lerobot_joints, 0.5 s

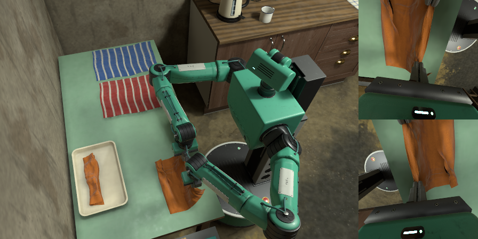R joints 94 10 -87 105 95 -91 6, 457 79 897, -1 3 -100, 100 -3 -1, 2. L joints 122 51 -119 125 106 -75 -25, 461 221 900, -2 -5 -100, -100 2 2, 2. Torso joints 499. Base. Camera 721 729 2139, -20 -56 -80, -95 31 2
{"right_j1.pos": 94.5, "right_j2.pos": 9.8, "right_j3.pos": -87.2, "right_j4.pos": 104.5, "right_j5.pos": 95.2, "right_j6.pos": -90.6, "right_j7.pos": 6.4, "right_grip.pos": 1, "left_j1.pos": 122.2, "left_j2.pos": 51.4, "left_j3.pos": -119.4, "left_j4.pos": 124.6, "left_j5.pos": 106.3, "left_j6.pos": -74.6, "left_j7.pos": -25.5, "left_grip.pos": 1, "t1.pos": 498.8, "forward.pos": 0.0, "left.pos": 0.0, "turn_left.pos": 0.0}

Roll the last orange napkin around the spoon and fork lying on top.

{"right_j1.pos": 96.0, "right_j2.pos": 8.9, "right_j3.pos": -84.5, "right_j4.pos": 92.5, "right_j5.pos": 99.5, "right_j6.pos": -95.0, "right_j7.pos": -3.9, "right_grip.pos": 0, "left_j1.pos": 121.5, "left_j2.pos": 46.6, "left_j3.pos": -116.5, "left_j4.pos": 111.5, "left_j5.pos": 113.4, "left_j6.pos": -80.2, "left_j7.pos": -33.6, "left_grip.pos": 2, "t1.pos": 498.9, "forward.pos": -0.2, "left.pos": 0.1, "turn_left.pos": 0.0}
